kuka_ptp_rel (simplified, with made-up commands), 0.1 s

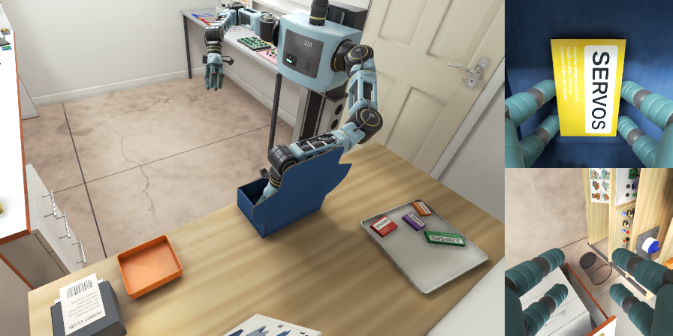R joints 86 101 -90 140 96 -53 -37, 380 -241 951, 35 45 -82, 18 83 53, 40, tips 19 -28 131, 19 28 131, -19 27 131, -19 -28 131. L joints 57 44 -57 64 66 -87 6, 559 362 800, 0 0 -100, -99 13 0, 51, tips 18 33 130, 19 -34 131, -19 -34 131, -19 33 131. Torso joints 660. Base. Camera 1030 749 1513, -51 -55 -66, -76 64 5

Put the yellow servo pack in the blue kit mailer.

R: GRIP(40.0)
L: GRIP(61.8)
L: SET_thumb({thumb_x 0.0, thumb_y 3.9, thumb_z 0.0})
L: SET_index({index_x 0.0, index_y -3.3, index_z 0.1})
L: SET_middle({middle_x 0.0, middle_y -3.3, middle_z 0.1})
L: SET_ring({ring_x 0.0, ring_y 5.0, ring_z 0.1})
